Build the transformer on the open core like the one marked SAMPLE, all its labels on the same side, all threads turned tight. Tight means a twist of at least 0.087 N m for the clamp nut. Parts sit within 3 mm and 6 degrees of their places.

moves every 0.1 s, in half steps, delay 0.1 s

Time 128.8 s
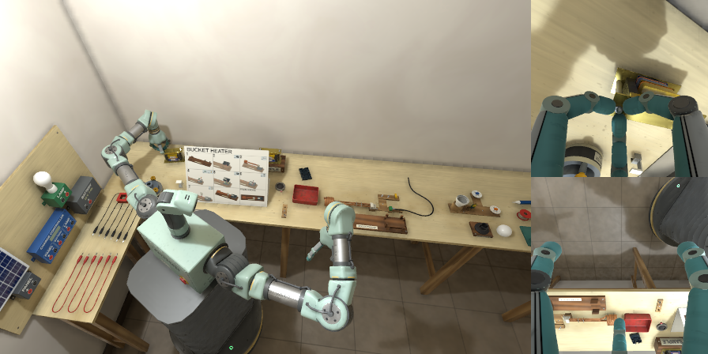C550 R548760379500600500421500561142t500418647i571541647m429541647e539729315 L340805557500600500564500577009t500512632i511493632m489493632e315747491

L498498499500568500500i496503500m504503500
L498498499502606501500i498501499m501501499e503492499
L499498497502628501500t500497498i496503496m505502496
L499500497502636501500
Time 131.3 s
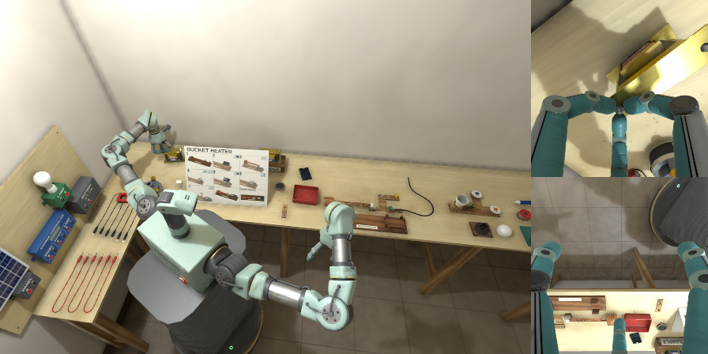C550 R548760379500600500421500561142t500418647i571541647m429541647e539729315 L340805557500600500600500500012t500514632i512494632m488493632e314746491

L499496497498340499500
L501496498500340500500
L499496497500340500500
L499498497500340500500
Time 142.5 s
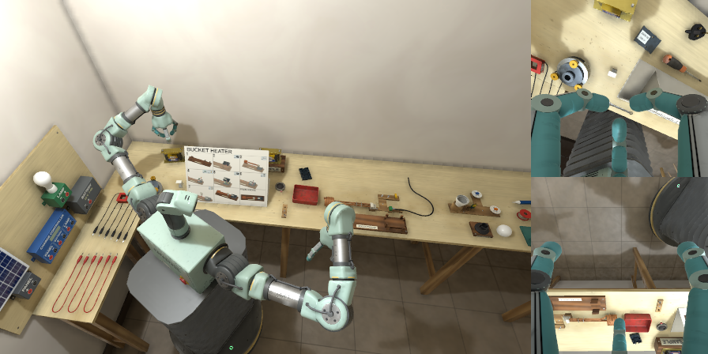C550 R548760379500600500421500561142t500418647i571541647m429541647e539728315 L374745519500600501562499578027t500522632i519489632m481489633e321719488

L672502417498508499500e619470556
L674516423498508499500e634480559
L676524426497508496500
L676530431497506496500
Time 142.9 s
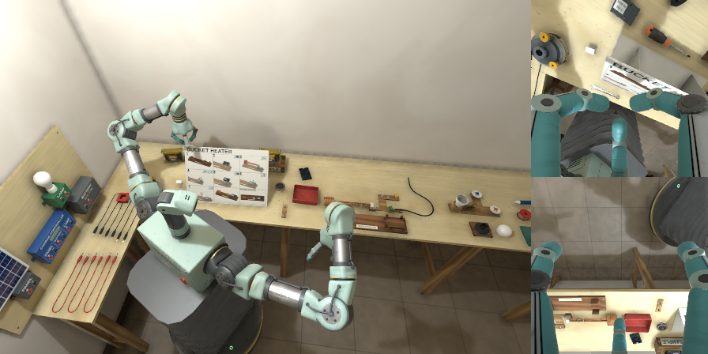C550 R548760379500600500421500561142t500418647i571541647m429541647e539728315 L401744506499600501566500576027t500522632i519489632m481489633e338713496

L677536433497506496500
L677540433497506496500
L677544433499508497500
L674546432499508497500
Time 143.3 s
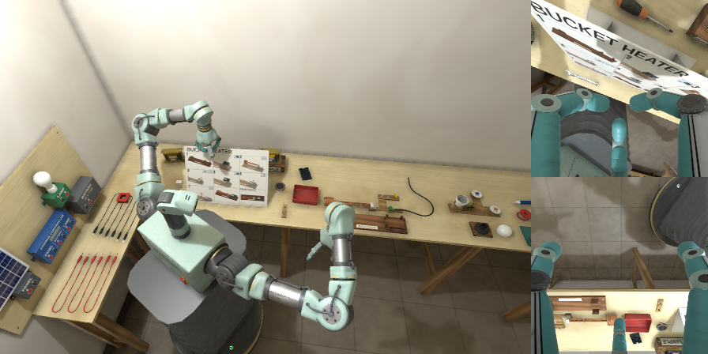C550 R548760379500600500421500561142t500418647i571541647m429541647e539728315 L428749496499600501568500573027t500522632i519489632m481489633e363712503

L671550432498508499500
L667554431498506499500
L663558431499506497500
L659564429499506497500
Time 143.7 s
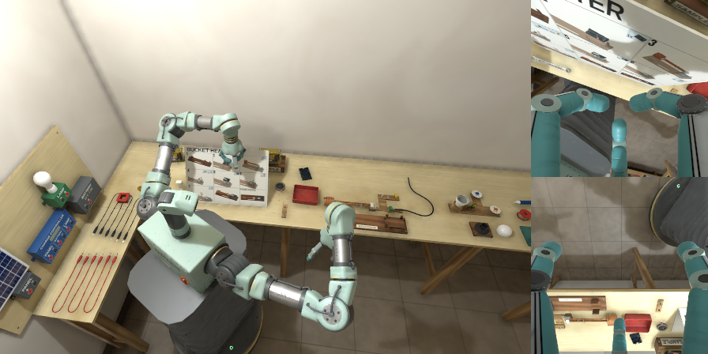C550 R548760379500600500421500561142t500418647i571541647m429541647e539728315 L456757485499600500571501570027t500522632i519489632m481489633e391714503

L656570427499508497500
L649580422499508497500e654560445
L641590421501508498500
L633600419501506498500
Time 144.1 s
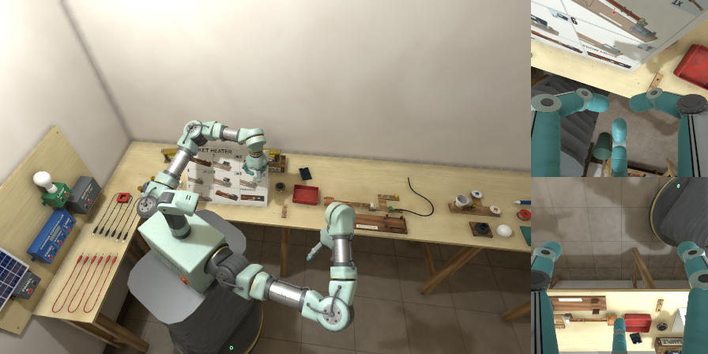C550 R548760379500600500421500561142t500418647i571541647m429541647e539728315 L482768474499600500574501568027t500522632i519489632m481489633e416720496

L626608420501506498500
L609620428499506497500
L591628439
L563630456499504497500
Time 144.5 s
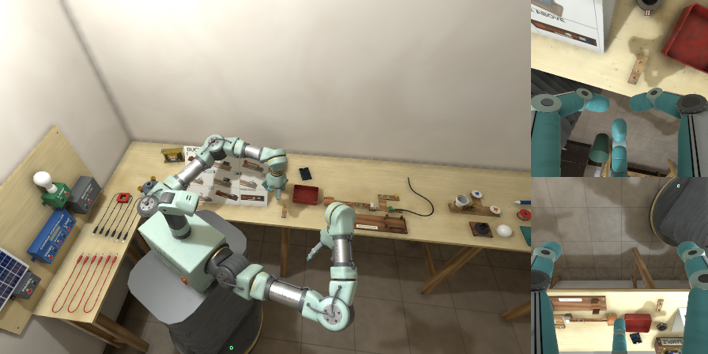C550 R548760379500600500421500561142t500418647i571541647m429541647e539728315 L503785461499600500576501565027t500522632i519489632m481489633e437732485

L540622472501502498500
L518600486
L507576494
L499546497
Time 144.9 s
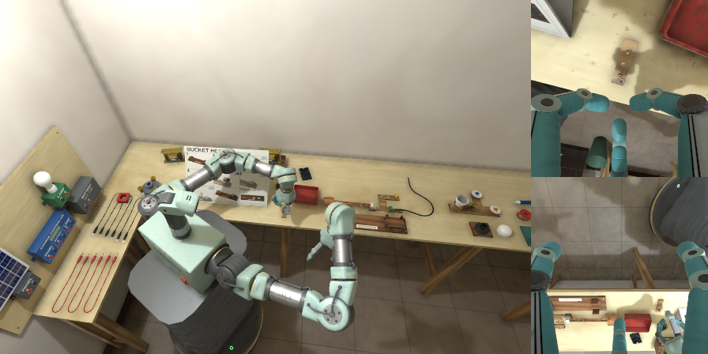C550 R548760379500600500421500561142t500418647i571541647m429541647e539728315 L512805455499600500577501564027t500522632i519489632m481489633e445745479

L498524499
hold
hold
hold
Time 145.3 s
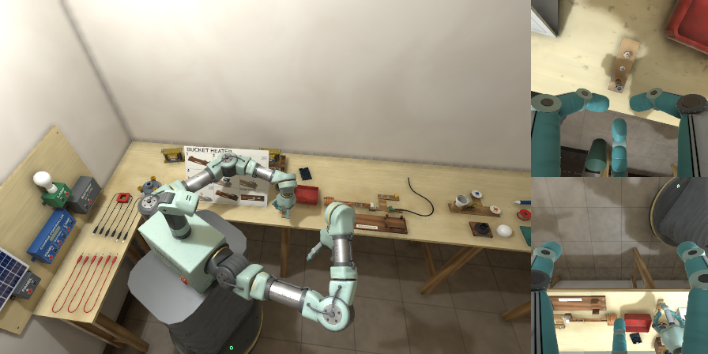C550 R548760379500600500421500561142t500418647i571541647m429541647e539728315 L512811455500600500577500564027t500522632i519489632m481489633e446749479

hold
hold
hold
L494496499
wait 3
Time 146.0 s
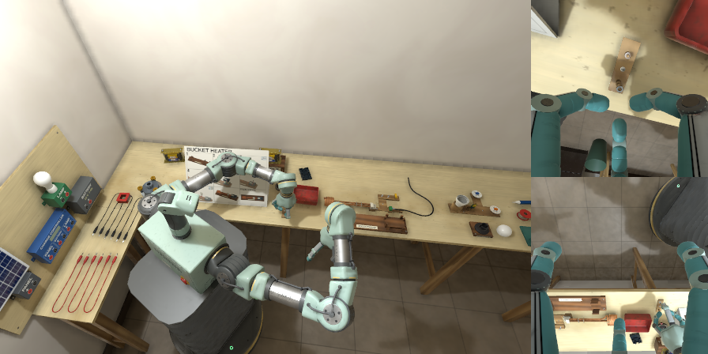C550 R548760379500600500421500561142t500418647i571541647m429541647e539728315 L512811455500600500577500564027t500522632i519489632m481489633e445749479

hold
L496508500
L496520500500498500500
L496536500500496500500
L496544498500494500500
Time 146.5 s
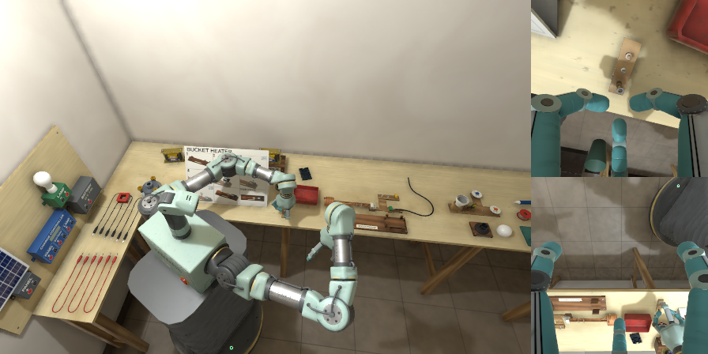C550 R548760379500600500421500561142t500418647i571541647m429541647e539728315 L512813455500600500577500564027t500522632i519489632m481489633e445750479

L496542498500494500500
L496538498500494500500e500538496
L496528498
L496520498
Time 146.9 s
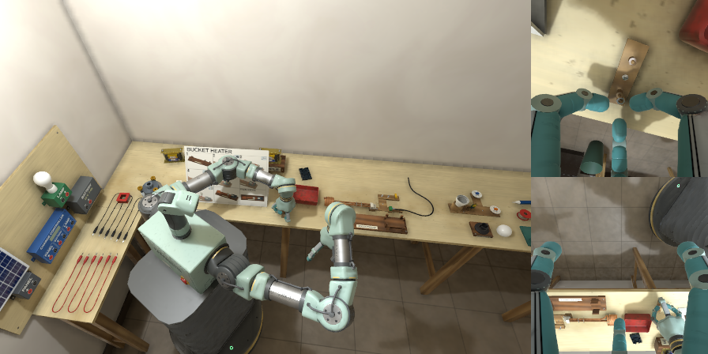C550 R548760379500600500421500561142t500418647i571541647m429541647e539728315 L512820455499600500575500566027t500522632i519489632m481489633e445755479

L498510499501498498500
hold
hold
L496498500
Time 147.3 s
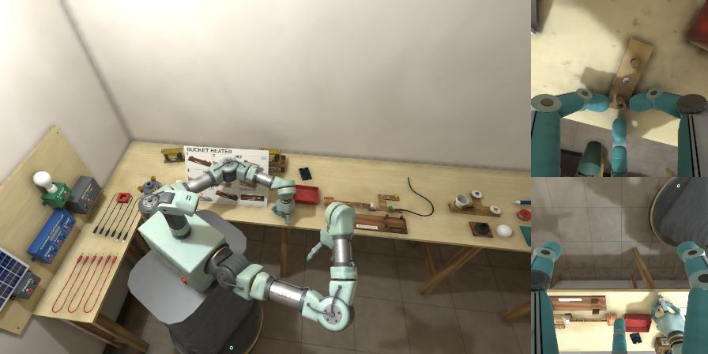C550 R548760379500600500421500561142t500418647i571541647m429541647e539728315 L512822455500600500574500567027t500522632i519489632m481489633e445758479

hold
hold
Lt500494500i496502501m504503500
hold
Li496503500m505503500
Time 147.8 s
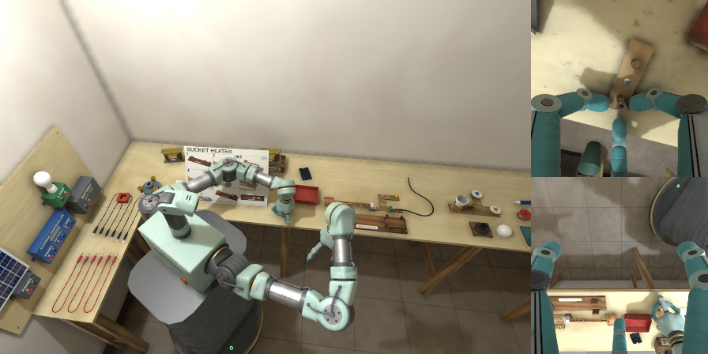C550 R548760379500600500421500561142t500418647i571541647m429541647e539728315 L511822455500600500574500567026t500521633i518489632m482489633e445758479

Lt500496500i495503500m505502500
Lt500497500i495503500m505502500
Lt500497500m505503500
Lt500496500i495503500m505503500
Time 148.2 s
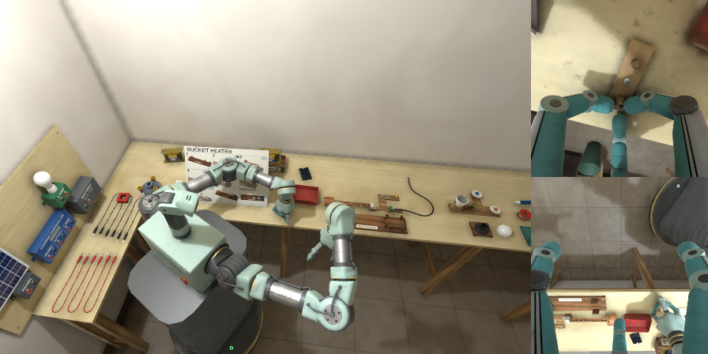C550 R548760379500600500421500561142t500418647i571541647m429541647e539728315 L511822455500600500574500567013t500514633i513493633m487492633e445758479

Lt500496500i495503500m505503500
Lt500496500i495503500m505503500
Lt500500499i499501499m501501499
Lt500498498i496502496m504502496
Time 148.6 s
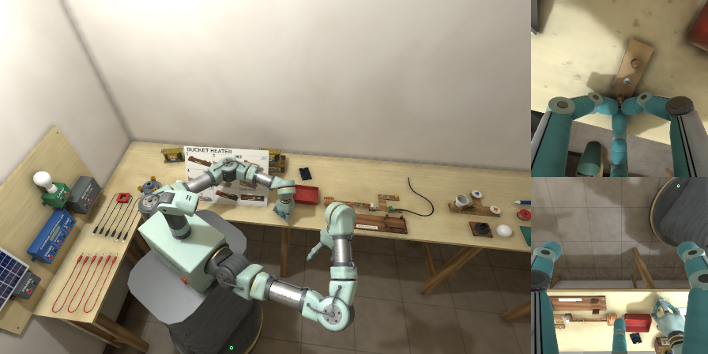C550 R548760379500600500421500561142t500418647i571541647m429541647e539728315 L512822455500600500574500567004t500511633i509495634m492495634e445758479

Lt500497497i495503495m505503495
hold
Li496503497m504503497
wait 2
L498492499
L498484499
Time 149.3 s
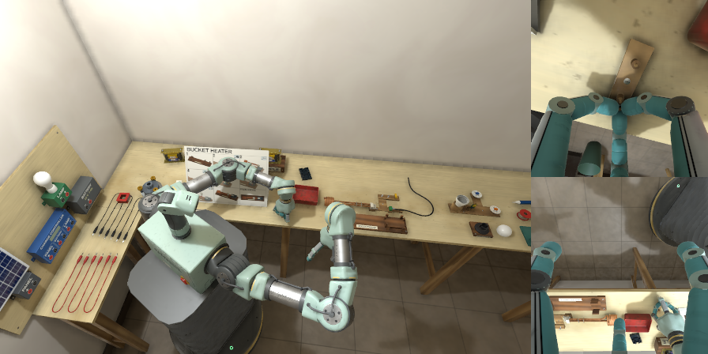C550 R548760379500600500421500561142t500418647i571541647m429541647e539728315 L511822455500600500574500567004t500511632i509495633m492495633e445758479

L498476499
L498468499
L496458500
L496446500
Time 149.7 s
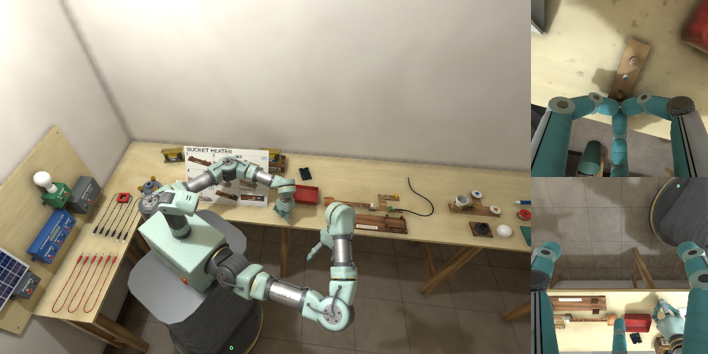C550 R548760379500600500421500561142t500418647i571541647m429541647e539728315 L512819455500600500574500567004t500511632i509495633m492495633e445756479

L495422502
L493400501500498500500
L482372509500490500500
L469354519500480500500
